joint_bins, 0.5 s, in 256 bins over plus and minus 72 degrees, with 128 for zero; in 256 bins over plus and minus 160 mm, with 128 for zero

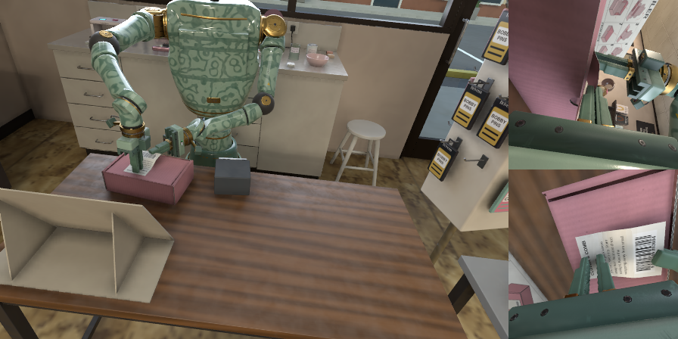R joints 94 25 -111 59 121 -82 -16, 608 -229 91, 3 -2 -100, -95 30 -3, 12. L joints 46 -2 -83 69 -55 -35 28, 520 -196 94, 74 -67 -4, 5 -1 100, 0. Torso joints 338. Base. Camera 1454 30 686, -81 11 -57, 8 99 8

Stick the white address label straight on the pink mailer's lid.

127 128 128 128 128 128 128 28 128 128 128 128 128 128 128 12 128 128 128 128
